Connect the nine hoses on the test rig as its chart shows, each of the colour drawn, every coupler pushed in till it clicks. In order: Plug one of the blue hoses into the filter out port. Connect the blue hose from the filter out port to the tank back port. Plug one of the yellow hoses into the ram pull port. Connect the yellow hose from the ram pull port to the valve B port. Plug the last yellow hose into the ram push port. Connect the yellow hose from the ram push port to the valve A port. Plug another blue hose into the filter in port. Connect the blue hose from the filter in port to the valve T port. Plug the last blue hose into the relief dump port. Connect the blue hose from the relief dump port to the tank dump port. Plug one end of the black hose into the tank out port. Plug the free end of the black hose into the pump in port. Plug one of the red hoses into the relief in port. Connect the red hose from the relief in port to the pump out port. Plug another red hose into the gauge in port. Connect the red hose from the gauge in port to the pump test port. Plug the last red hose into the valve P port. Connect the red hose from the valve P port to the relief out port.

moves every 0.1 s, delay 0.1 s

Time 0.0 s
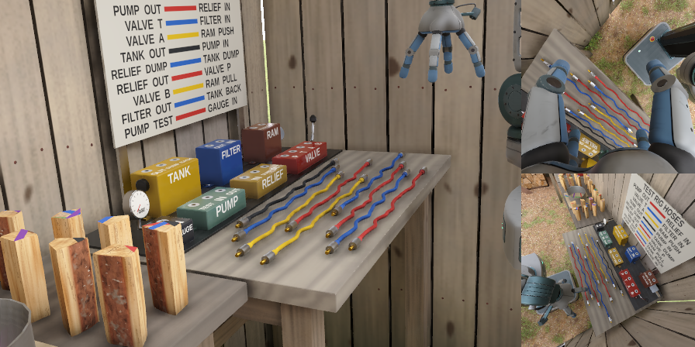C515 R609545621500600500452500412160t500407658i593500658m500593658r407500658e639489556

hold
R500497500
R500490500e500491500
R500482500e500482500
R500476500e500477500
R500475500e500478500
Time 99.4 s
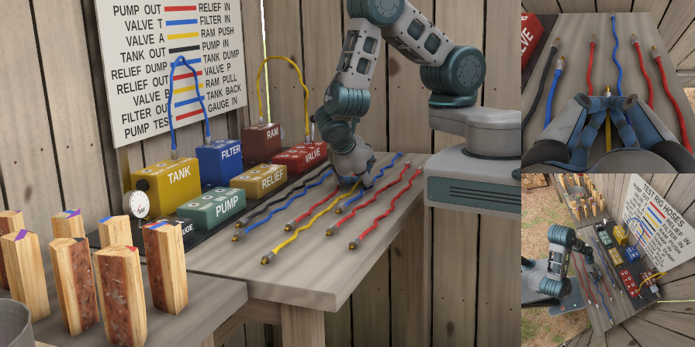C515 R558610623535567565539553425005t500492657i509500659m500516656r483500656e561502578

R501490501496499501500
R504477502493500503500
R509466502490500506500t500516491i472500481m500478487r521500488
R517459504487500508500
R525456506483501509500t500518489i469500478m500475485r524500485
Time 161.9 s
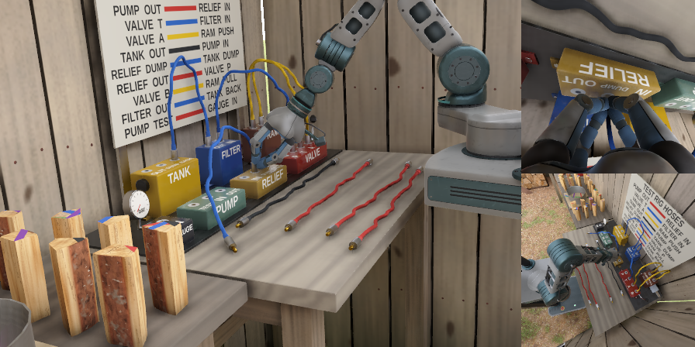C515 R493595622438578507436455438001t500493657i509500658m500514654r486500654e577488609

Rm500514504r487500504
Ri512500502m500514504r486500504
Rm500508502r493500502
Rm500501500r499500500
Rm500498500r502500500
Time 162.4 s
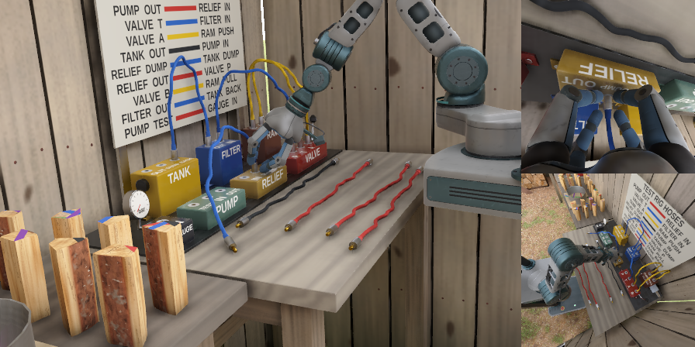C515 R493595622440580507435456438034t500475657i525500657m500529658r472500658e577488609

R501499500t500498500
R505495499500501499500
R510489498500502498500t500499500
R517481493499504496500
R522477487499506493500t500501500
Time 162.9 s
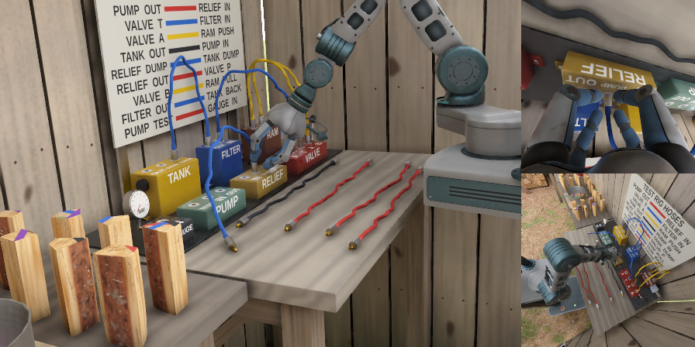C515 R496592622442581508432457440034t500473657i526500657m500526658r474500658e580486608

R521479475498509489500
R516485464497512487500
R510493453496513486500
R507498446495513485500e487500479
R505499443494513485500
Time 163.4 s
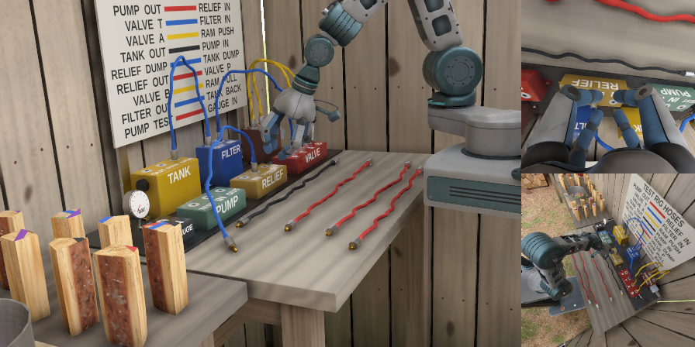C515 R506584602464593512413472459033t500474657i526500657m500526658r474500658e585479596

R505500443494514485500
R505500443493514486500
R504501443492513486500
R501500446491513487500
R496501448491513487500
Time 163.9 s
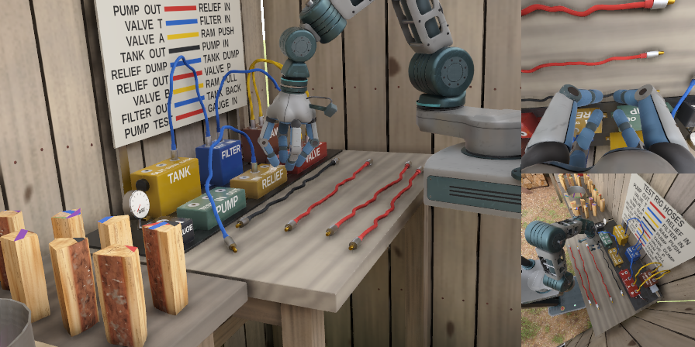C515 R509584572491599505402492484033t500474657i526500657m500526658r474500658e574481585

R485503451490513488500
R475504455489513488500
R466505459489513489500
R460506460488513490500
R458507461487514491500
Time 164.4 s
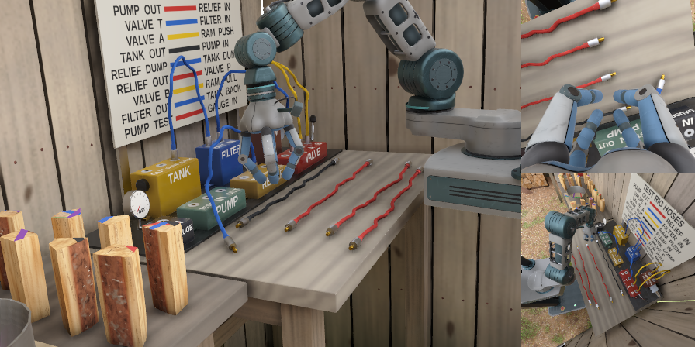C515 R498586550510599489401511506033t500474657i526500657m500526658r474500658e556488578

R458507462487514491500
R460508464487513492500
R464510467487512493500
R473513475488511495500
R482517483490508496500
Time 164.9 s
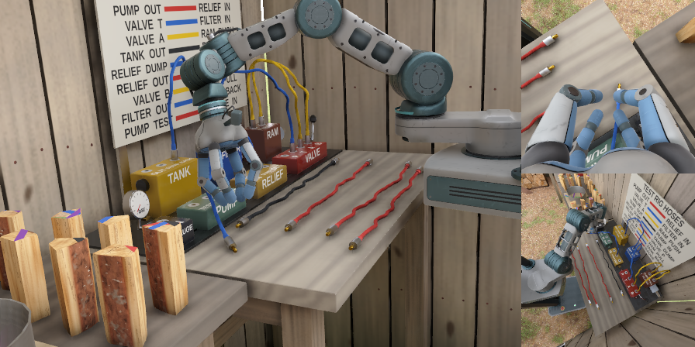C515 R478591529520591464408530525033t500474657i526500657m500526658r474500658e525509569

R491519492493506498500
R496519497496504499500
R499514500
R499509501499501500500
R500504500
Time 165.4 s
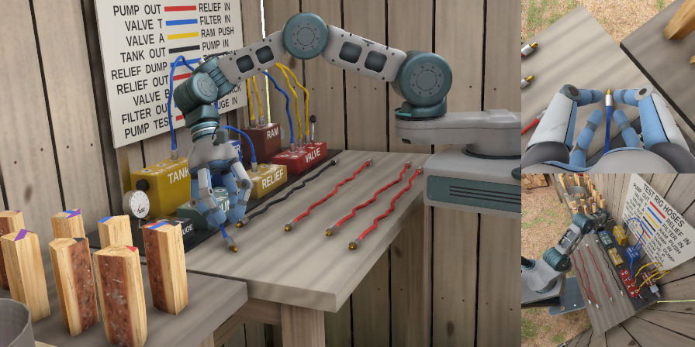C515 R475598527520588457411534529033t500474657i526500657m500526658r474500658e521516570

hold
R500500500
hold
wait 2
R500503500501500501500
R499508500502499502500
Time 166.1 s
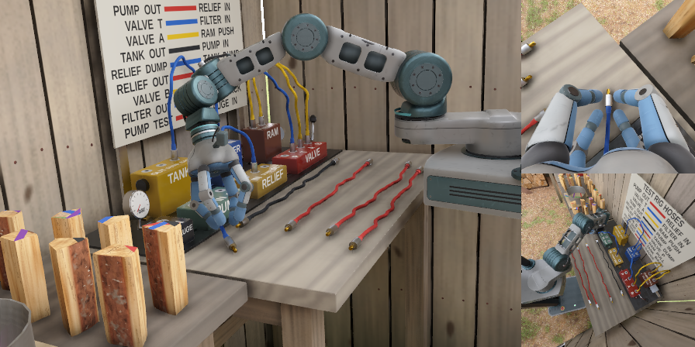C515 R475599527520588456411534529033t500474657i526500657m500526658r474500658e522516570

R499513501502499502500
R499516501502499501500
R499515501
R500511500501500501500
R500507500m500501500
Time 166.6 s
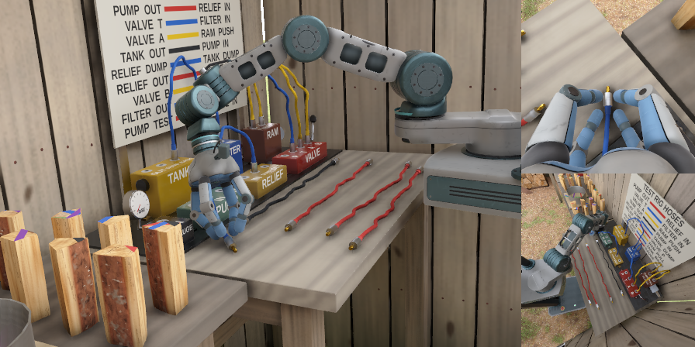C515 R475606527519589459410532528032t500474657i526500657m500525658r474500658e521517569

hold
R499501501m500502500
Rt500505500i495500500m500496500r506500500
hold
Rt500505500i495500500m500496500r506500500
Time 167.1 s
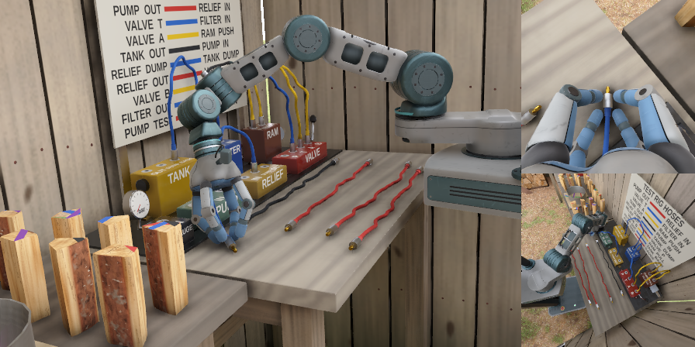C515 R475607527517590460409531529029t500475657i525500657m500524657r475500658e522517569

Rt500505500i495500500m500496500r506500500
Rt500505500i495500500m500495500r506500500
Rt500505500i495500500r506500499
Rt500505500i495500500m500501500r501500499
Rt500505500i495500500r500500499
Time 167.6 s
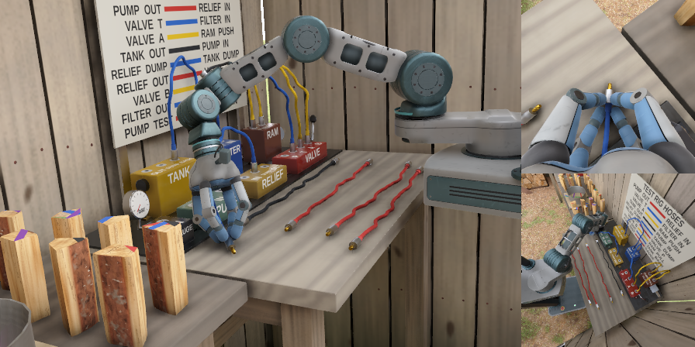C515 R475607527518590460409531529015t500484657i517500657m500519658r482500658e521517569

Rt500505500i495500500
Rt500505500i500500499
Rt500507496i489500494m500487494r513500494
Rt500513490i477500485m500475486r525500486
Rt500520486i468500478m500465478r534500478
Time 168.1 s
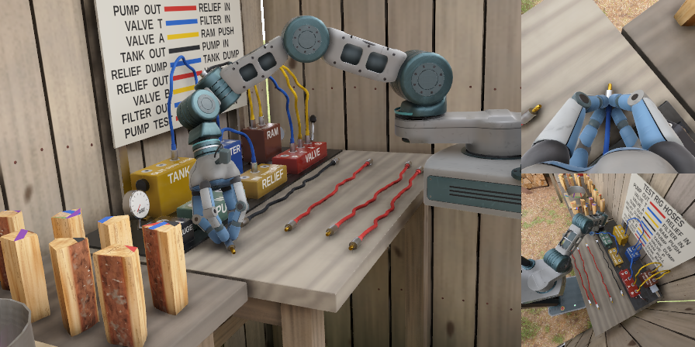C515 R475607527518590459409531529010t500490657i512500656m500520658r483500657e521517569

hold
Rt500516490i471500480m500467479
Rr531500479
hold
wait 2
Re499498496
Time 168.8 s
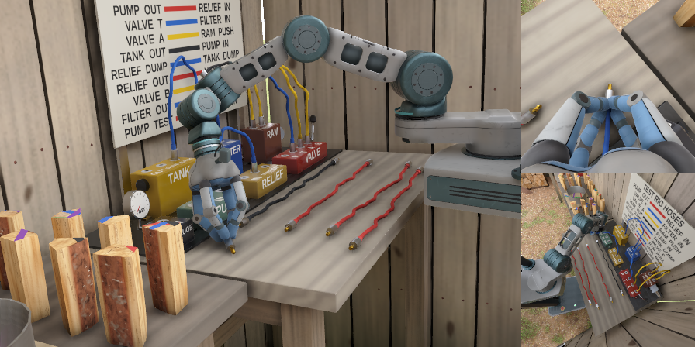C515 R475607527518590459409531529006t500493654i510500655m500518657r485500657e521517569

Re499495493
R500501500e499493490
Re499494489
Re499496489
R500500500
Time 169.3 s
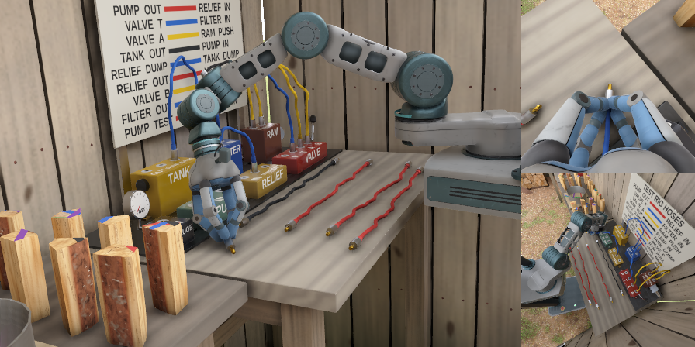C515 R475607527518589459409531529006t500493654i510500655m500518657r485500657e521515565

R500496500e501496493
R500490501501499500500
R500480501503498501500t500511494i479500487m500475486r524500486
R498470504506496502500t500510495i480500488m500476487r523500487
R494465513509494504500
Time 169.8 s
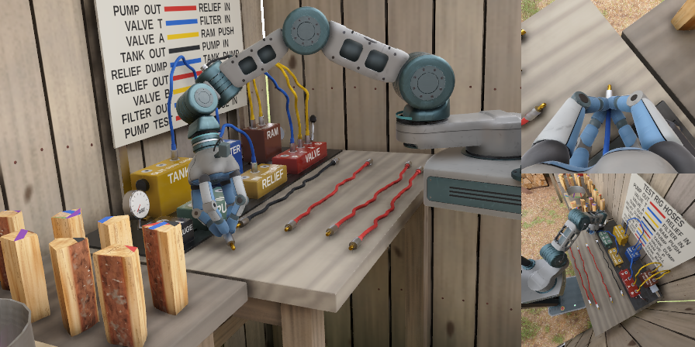C515 R475603527518590461409530528006t500493654i510500655m500518657r485500657e522512563

R489465523512491505500t500511493i479500487m500474485r524500485
R484467534513490506500t500513491i476500484m500471482r527500482
R481470540514489507500t500515490i473500481m500469480r530500480
R480472543515489508500t500516490i472500480m500467479r531500479
R480472543515489509500
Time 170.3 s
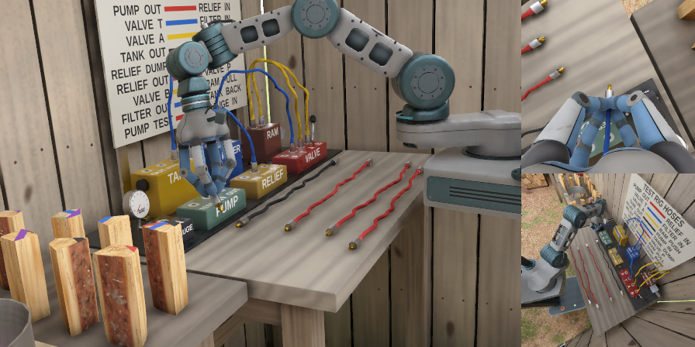C515 R467584544511598485402514517005t500493654i510500656m500518658r485500657e528503562

R479472543514489510500
R480473544514489510500
R480473544514489511500
R481473543514488511500
R481473544514488512500
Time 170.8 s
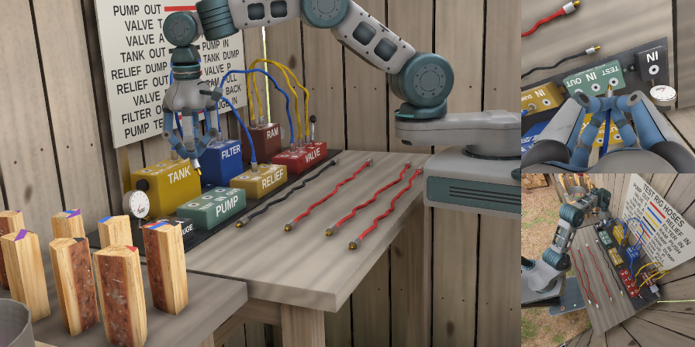C515 R456571565496600507400496500005t500493654i510500656m500518658r485500657e531500562

R481475544513489512500
R480480544513489513500
R479487541512489513500
R478502533511489512500
R478516525509490511500
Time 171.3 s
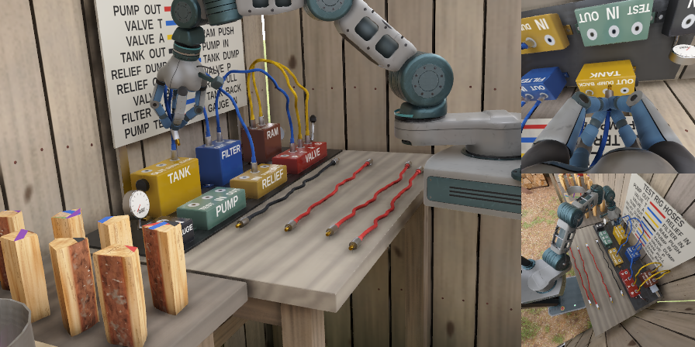C515 R445559588471593524406476477005t500493654i510500656m500518658r485500657e534497566

R483525515506493509500
R489525508503496506500
R494518504501497503500
R497511502
R499505501500500501500t500513492i475500483m500471482r528500482
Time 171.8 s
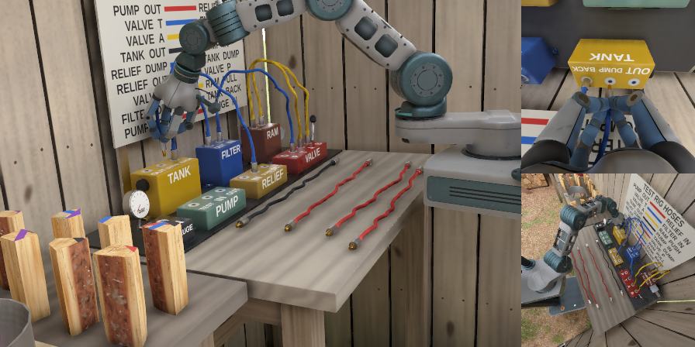C515 R437569596457586528413468464005t500493654i510500656m500518658r485500657e534497571

Rt500510495i480500488m500476487r523500487
hold
Rt500510494m500476486
hold
Rr523500486
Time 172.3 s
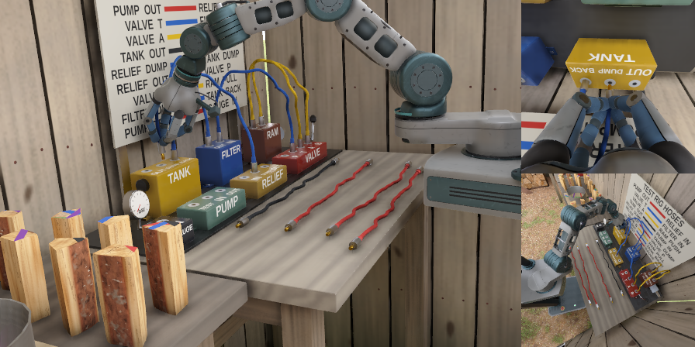C515 R437570596456585528413467464006t500493655i510500656m500518658r485500657e534497571

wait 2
R501505500503500504500
R501510499505500507500
R500509500504499506500
R497507502
R496506503
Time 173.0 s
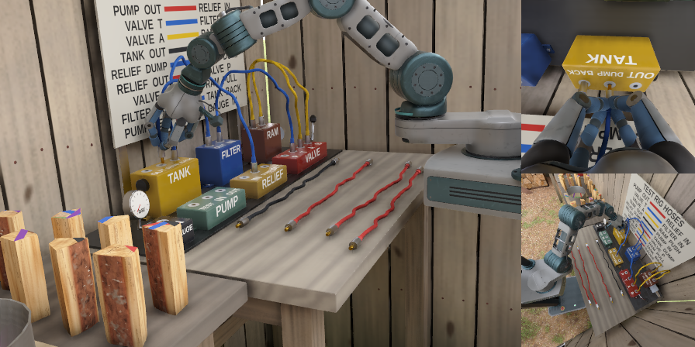C515 R437573596450580532415463462006t500493655i510500656m500518658r485500657e536496570

R496505503
R498503501
R500504500
hold
Rt500512493i477500485m500472484r526500484
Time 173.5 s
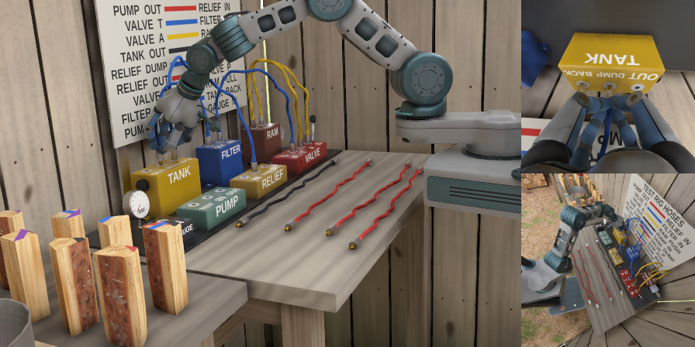C515 R435575597449580532416462462006t500493655i510500656m500518658r485500657e534497571

Rt500514491i474500482m500470481r529500481
Rt500516489i471500479m500467478r532500478
Ri471500480
Rt500516490
hold
R500504501t500523483i461500467m500457465r542500465
R500508501t500526479i458500461m500453459r545500459
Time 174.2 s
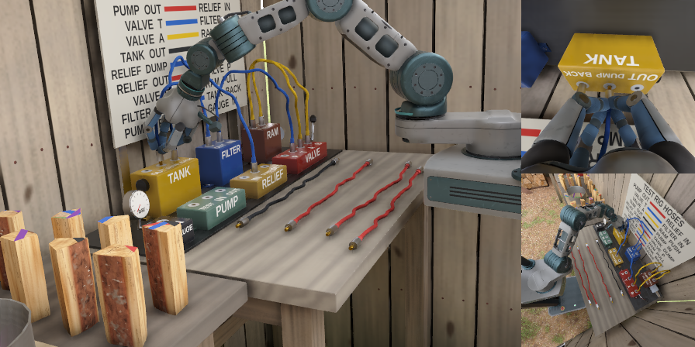C515 R435575596449580532416462462005t500493654i510500656m500518658r485500657e534497570

R500511501t500527479i457500460r546500459
R500514501m500453459
R499514501
R499517501m500453458
R498520501
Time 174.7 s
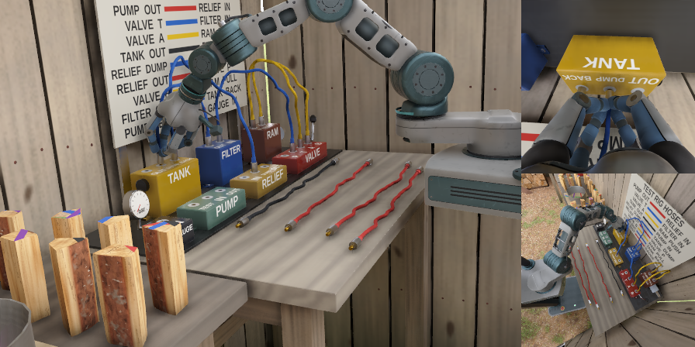C515 R435577597448579532416461462004t500494654i510500655m500517657r486500657e534498571

R498522501
R498520501
R498520501499500498500
hold
hold
R499512501t500526480i458500461m500453459r545500459
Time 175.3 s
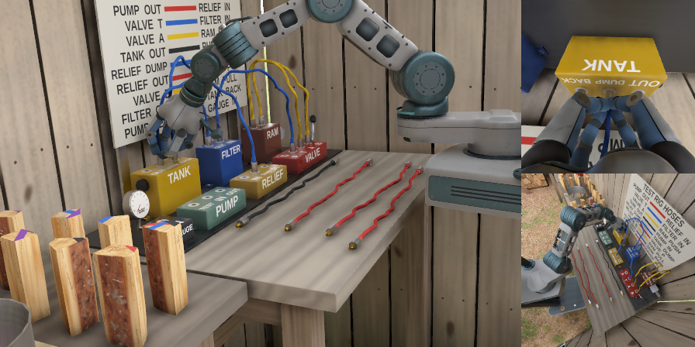C515 R436578597448579533417460462004t500494654i510500655m500517657r486500657e533498571

R500504500t500516487i469500474m500463472r535500472
R500503500t500496498i494500493m500487491r511500491
R500503500t500482503i514500501m500506499r491500500
Rt500481505i516500503m500509501r488500501
Rm500509501r488500502
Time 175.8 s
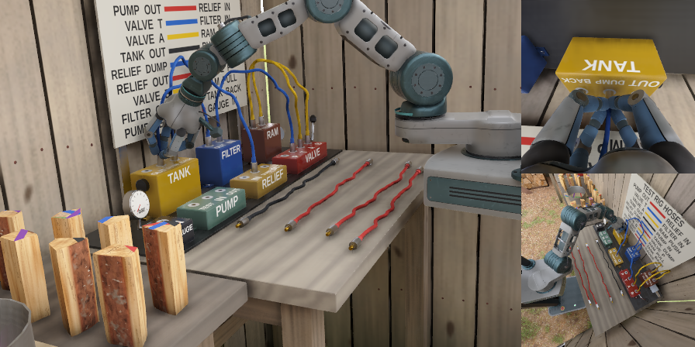C515 R436579596449580532416462462011t500489653i512500654m500519657r484500656e534498571

Rt500494502i508500502r490500502
Rm500502500r493500501
hold
Rm500499500
Rm500499500r499500500
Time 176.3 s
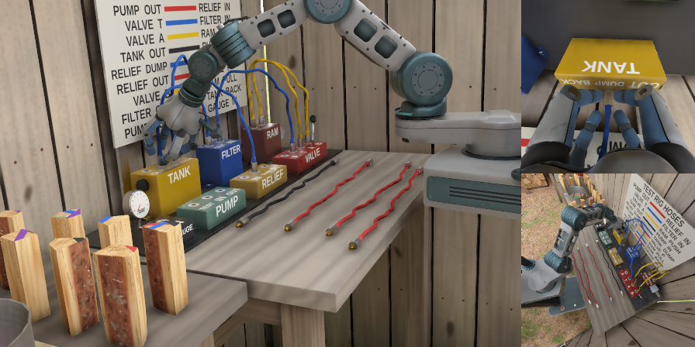C515 R436579596449580532416462462033t500474658i526500657m500527657r470500658e534498571

R500499501r500500499
Rr501500500
R501500501r502500500
R501500501r502500500
Rr502500500
Rr502500500
Rr502500500
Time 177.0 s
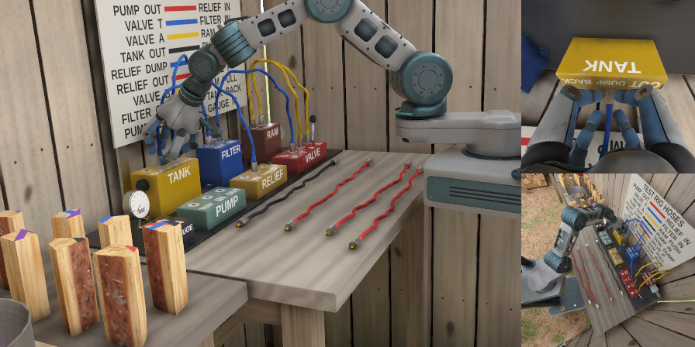C515 R436579597449580532416462462033t500474658i526500657m500526657r472500658e534498571

R502498499500501500500r502500500
R506493496500502500500
R512485491500506500500
R521478486500511500500
R529478480500517500500
R536482477500523499500
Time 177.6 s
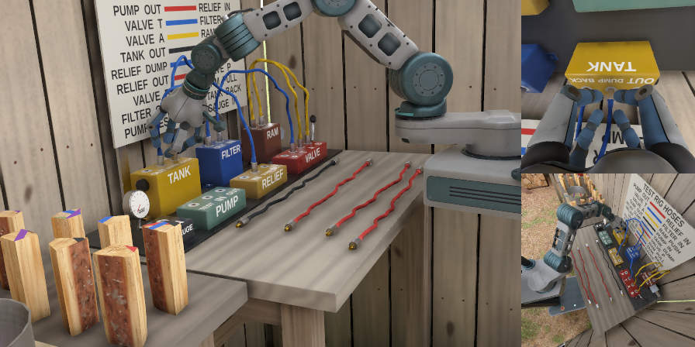C515 R441573594452580536413462470033t500474658i526500657m500526657r474500658e537494567

R540489474500526499500
R544495473500528499500
R545499474499529499500
R544500475497529498500
R542500476493528497500
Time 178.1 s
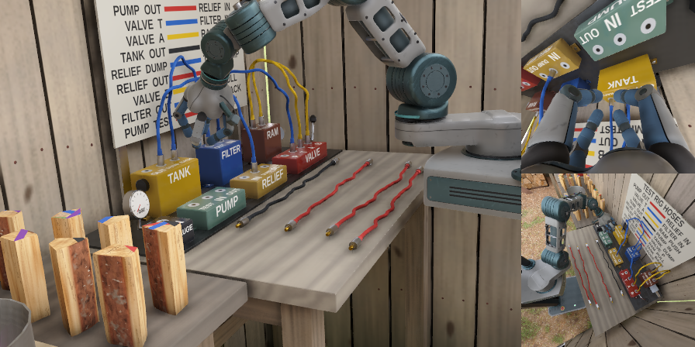C515 R463568582473581552408462512033t500474658i526500657m500526657r474500658e542490552

R540500478489526496500
R537499481485525497500
R535497483482524498500
R532492483481523499500
R529487483480522500500
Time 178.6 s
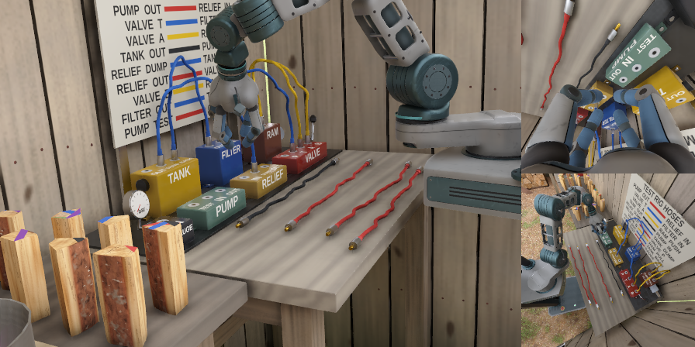C515 R483567570499592540423474558033t500474658i526500657m500526657r474500658e547486550

R527482482480522502500
R526478483480522504500e541482523
R526476483480522506500e545485519
R525477482480521507500
R520484486481520508500
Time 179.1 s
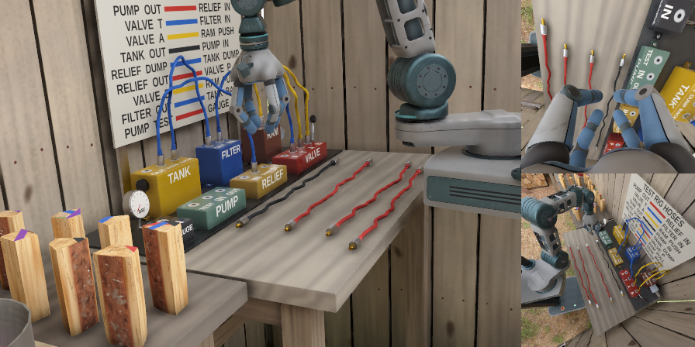C515 R497558560502600506454496588033t500474658i526500657m500526657r474500658e566477561

R513496490481519510500
R502513495480516512500
R491530500479512514500
R483542505478508516500
R479549507477504517500
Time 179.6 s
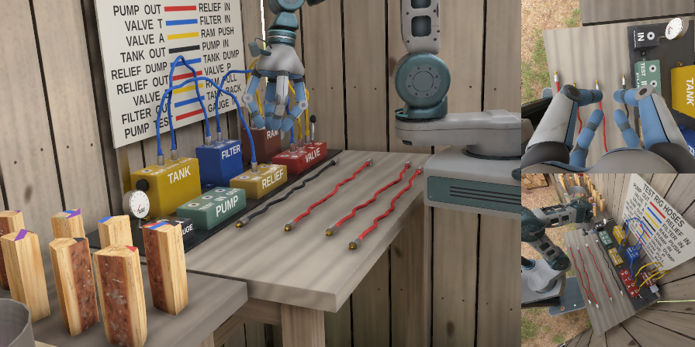C515 R501560555480595475480521596033t500474658i526500657m500526657r474500658e580476567

R478550508478501518500
R479549509480500518500
R482544509483500516500
R486539507486501513500
R491532505490501510500
